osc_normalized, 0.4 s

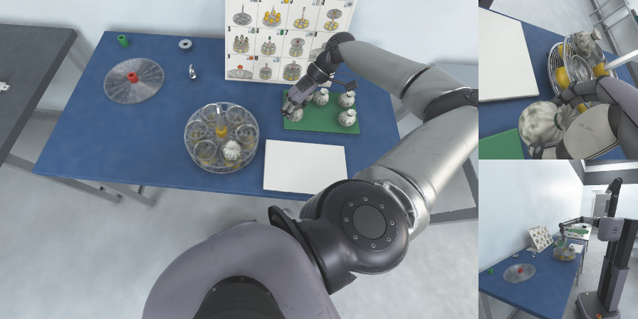R 393 -346 104, 0 -2 -100, -11 99 -2, 42, tips 13 11 104, 20 66 105, 6 66 105, -8 35 48. Base. Head -24 67. Camera 103 -26 645, 36 -16 -92, -41 -91 0

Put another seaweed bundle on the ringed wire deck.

[0.000, 0.552, 0.166, 0.000, 0.000, 0.000, 0.34, -0.003, 0.014, 0.000, -0.004, -0.014, 0.004, 0.001, -0.009, 0.000, 0.000, 0.006, -0.005, 0.000, 0.000, 0.000, 0.000, 0.000]
